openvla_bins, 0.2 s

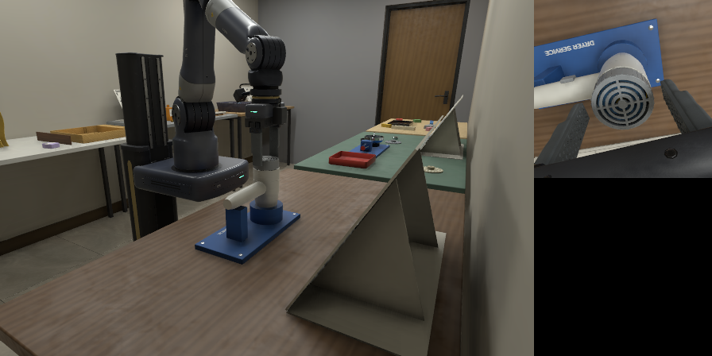R -2 -50 761, 1 96 28, 44 -26 86, 76. Base. Camera 1183, 0 -96 -28

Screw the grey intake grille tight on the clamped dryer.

127 111 125 128 128 128 177 128 128 128
